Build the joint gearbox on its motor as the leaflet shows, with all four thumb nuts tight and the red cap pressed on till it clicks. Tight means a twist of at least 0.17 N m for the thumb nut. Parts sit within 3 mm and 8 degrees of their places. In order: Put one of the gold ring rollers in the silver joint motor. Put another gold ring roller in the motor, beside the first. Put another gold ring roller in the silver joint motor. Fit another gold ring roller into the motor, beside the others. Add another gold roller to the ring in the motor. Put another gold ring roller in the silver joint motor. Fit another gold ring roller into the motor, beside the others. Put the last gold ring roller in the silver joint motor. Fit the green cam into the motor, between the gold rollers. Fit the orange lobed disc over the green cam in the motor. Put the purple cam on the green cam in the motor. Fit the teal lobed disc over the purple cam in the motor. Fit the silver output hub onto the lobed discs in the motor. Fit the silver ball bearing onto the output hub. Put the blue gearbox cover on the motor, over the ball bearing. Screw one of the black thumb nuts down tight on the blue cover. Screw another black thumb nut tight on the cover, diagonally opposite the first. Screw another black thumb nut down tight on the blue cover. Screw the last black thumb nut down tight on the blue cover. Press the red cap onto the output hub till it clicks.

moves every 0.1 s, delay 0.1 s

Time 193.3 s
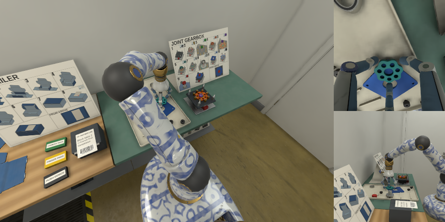C553 R497650386500600501584500445072t500464646i530517647m447531646e479557312

hold
R500500500t500503500i498499500m503498500
Rt500505500i496498500m504497500
Ri496498500m505497500
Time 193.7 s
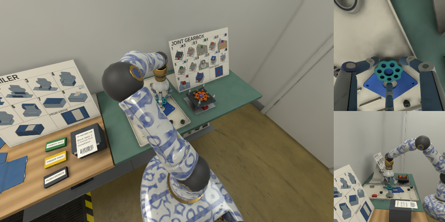C553 R497650386500600500584500445067t500466646i528516647m449529646e479557313

Rt500505500i496498500m505497500
Rt500502500i496497500m501500500
Rt500502499i497498499m503498500
Rt500505498i493496497m508495500
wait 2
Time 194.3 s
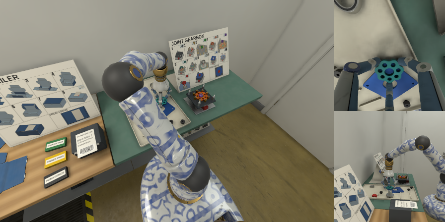C553 R497650386500600500584500445062t500469646i526515646m451528646e479557313

hold
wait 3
R500497500
R500493500
R500491500
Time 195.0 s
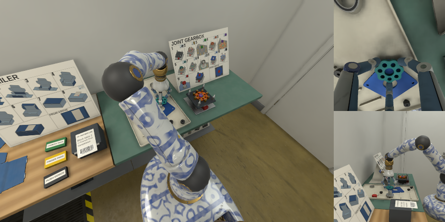C553 R497648386500600500584500445062t500469646i526515646m451528646e479557312

R501490500500501500500
R504483500500503500500
R508475500500505500500
R519468499500508500500
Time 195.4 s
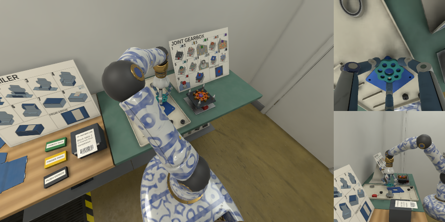C553 R498642386500600501582500443062t500469646i526515646m451528646e480555311

R530464499500511500500
R536462499499513500500
R539466498499514500500
R543476499500516500500e511497506
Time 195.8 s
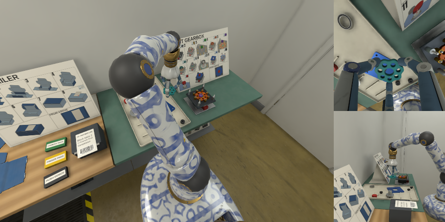C553 R514625385500600501569501427062t500469646i526515646m452528646e488549309

R548485498500517500500
R551493498499516499500
R553498498499515499500
R552500499500515499500
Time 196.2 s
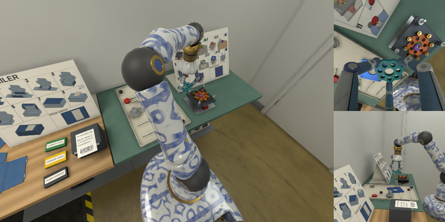C553 R533621384500600500551500414062t500469646i526515646m452528646e492549313

R550502498500514499500
R542507498500511500500
R531511499500508500500
R518512500500505499500
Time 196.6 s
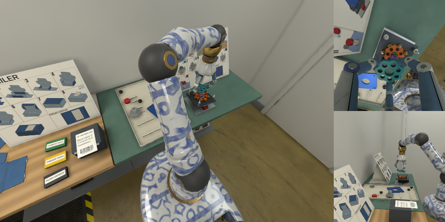C553 R554624383499600500533500406062t500469646i526515646m452528646e501552323

R508511500501503499500
R502507500
R500502499
hold
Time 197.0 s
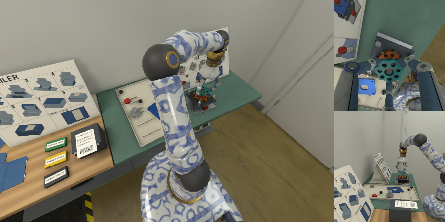C553 R556627383500600501530501405062t500469646i526515646m452528646e501553324

hold
hold
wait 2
R499501501499498501500
R498503501499497501500
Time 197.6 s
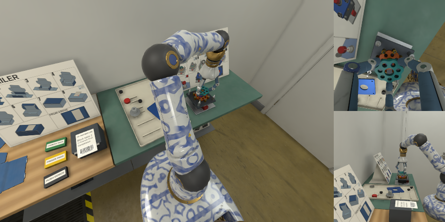C553 R556627383500600501531501405062t500469646i526515646m452528646e501552324

R499508500
R500512499500499500500
R500514500
R500513500
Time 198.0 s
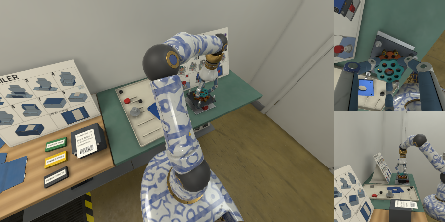C553 R556632383499600500534500406062t500469646i526515646m452528646e501554326

R500508500
R500502500
hold
hold
Ri495497499m507495500
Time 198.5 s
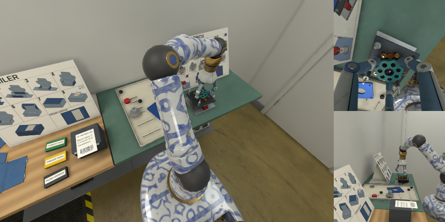C553 R556634383499600500534500406062t500469646i526515646m452528646e501554326

hold
hold
R500500500
R500501500500500501500
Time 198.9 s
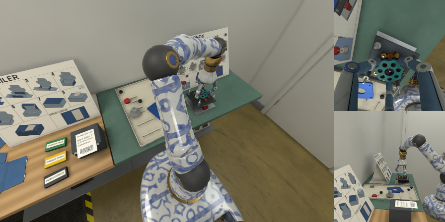C553 R556634383499600500534500406062t500469646i526515647m451528646e501554326

R500503500
R500504500
R500505499
R500505499
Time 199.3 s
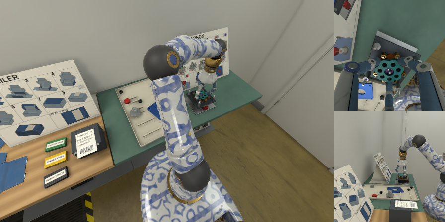C553 R556636383499600500534500406062t500469646i526515647m451528646e501555327

hold
hold
hold
Rt500497500i502501500m496502500
Rt500496500
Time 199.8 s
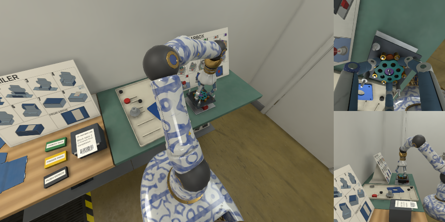C553 R556636383499600500534500406062t500469646i526515646m451528646e501555327

Rm496503500
R500501500i502502500m496502500
Rt500501500i503502500m498501500
Rt500502500
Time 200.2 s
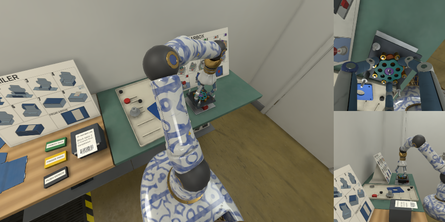C553 R556636383499600500534500406068t500465646i526515646m447530647e501555327

Ri504503501
hold
hold
R500495500
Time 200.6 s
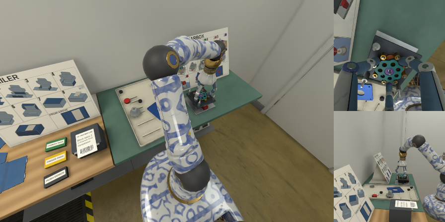C553 R555637383499600500534500406069t500467646i528516646m446530647e501555327

R500490500i502501501
R500486500t500499500
R500483500t500498500
R500482500i499499500
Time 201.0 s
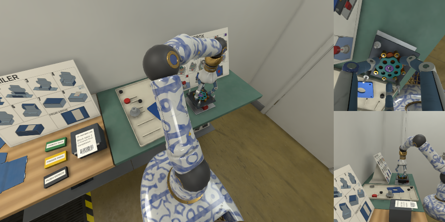C553 R555632383499600500534500406071t500467646i530518647m446530647e502553325

R501484500e499498497
R500490500t500499500
hold
hold
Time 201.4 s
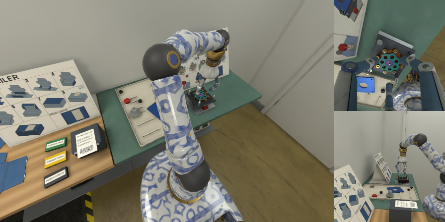C553 R555626383499600500534501406071t500465646i529517647m446530647e501552324

hold
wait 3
R498494500501498500500t500505500i495497500m505498500
R493488499501496500500t500511500i491495500m510495500
R481487495500492500500i496498500m511494500
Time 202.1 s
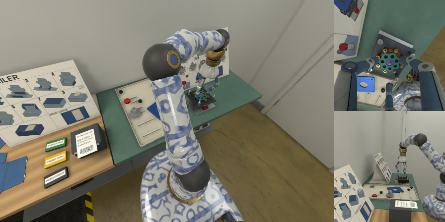C553 R555625383499600501535501406066t500467646i527516647m449529647e501551322

R468489491499488500500t500505500i496497500m510494500
R457493489500485500500t500503500m510494500
R451498488500482500500t500501500i498499500m510494500
R449500487500480500500m510494500
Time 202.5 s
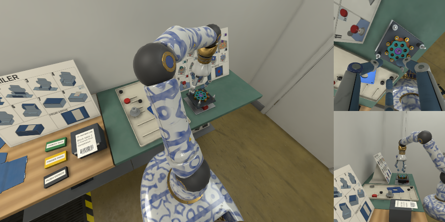C553 R540621379499600501553501415047t500476646i522512647m461522647e496546310

R449501487499479500500i499500500m511494500e488492470
R449503487499478500500m511494500e490494473
R448505487499477500500m510494500e494495475
R450507487500477500500t500507498i491495497m506496498e496496478
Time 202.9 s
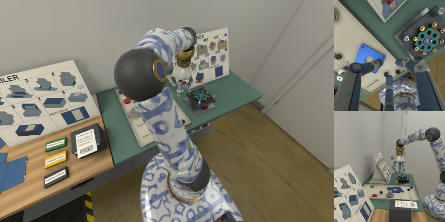C553 R517622374500600500577500437036t500476646i521512647m474515647e492543297

R450508487500476501500t500501500i499500500m502499500
R450508488500477501500t500499500i501501500m502499500
R450508488500478500500i504502501
R449509487500478500500t500498501
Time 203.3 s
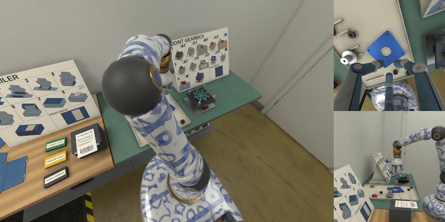C553 R498625369500600500593500464030t500478646i518511646m478513646e490541291

R451509487500479501500
R451509488500481501500
R452509488500483501500
R460513490500486501500
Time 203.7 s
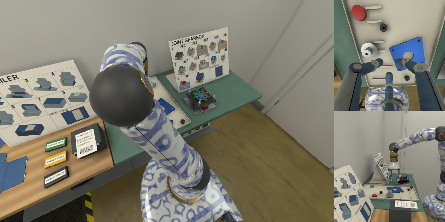C553 R476629364500600501600500495032t500476647i520512646m479512646e487543287

R471516492500489501500
R483514496500493501500
R493511498500496500500
R498507500
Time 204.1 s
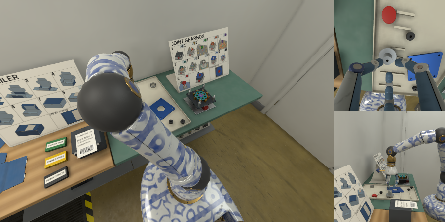C553 R462636360500600501599500513032t500476647i520512646m479512646e481546286

R500502500
R501500500500500501500
hold
hold
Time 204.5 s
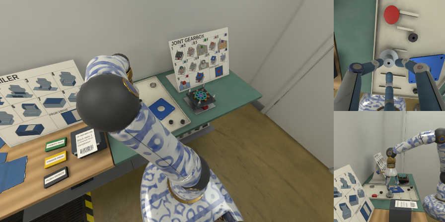C553 R462637360500600501599500514032t500476647i520512646m479512646e481546287

hold
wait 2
R500500500500485500500
R499501500500471500500
R499501500500466500500e506497504
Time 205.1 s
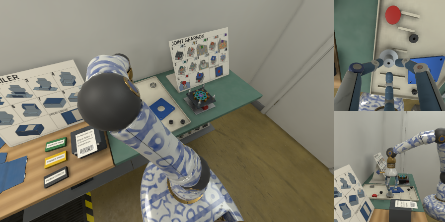C553 R461637360499600501596500529032t500476647i520512646m479512646e483545288

R500501500500466500500
R500502500500466500500
R500502500500468500500
R500502500500480500500
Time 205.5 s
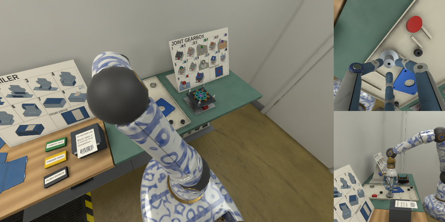C553 R461638360500600501569500572032t500476647i520512646m479512646e486543290

R500502500
R500507500
R500512500
R500511500
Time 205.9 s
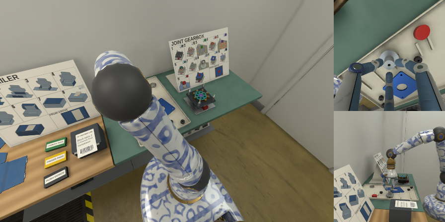C553 R461641360500600501560500580032t500476647i520512646m479512646e485544291

R500506500
hold
R500501500
hold
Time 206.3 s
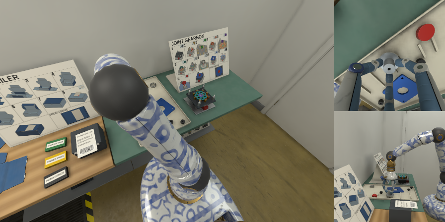C553 R461643360499600501560500580032t500476647i520512646m479512646e485544291

hold
Rt500503499i498499500m502499500
Rt500506499i496498500m504498500
Rt500505500
Rt500504500i496498500m504498500
